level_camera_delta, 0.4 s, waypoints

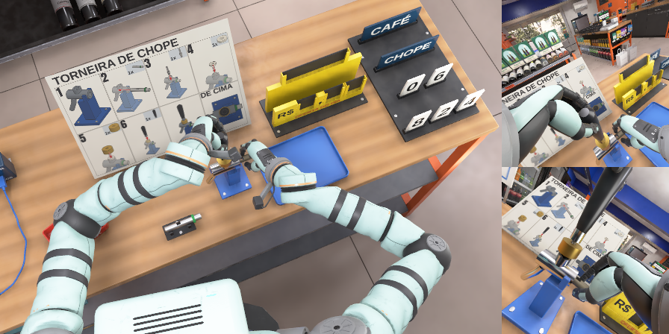R -10 1235 486, -36 91 21, -37 -34 86, 7, tips 13 26 105, 13 53 106, 6 36 62. L -59 1078 469, 40 91 11, 27 0 -96, 22, tips 12 -22 104, 18 -56 105, 3 -57 105. Base. Camera 2197, 0 94 35, 100 0 0

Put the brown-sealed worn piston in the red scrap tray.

R500500500500500500493t501506499i501492498m500500499 L500499500500500500485t501489498i500506498m500504499 B500500500
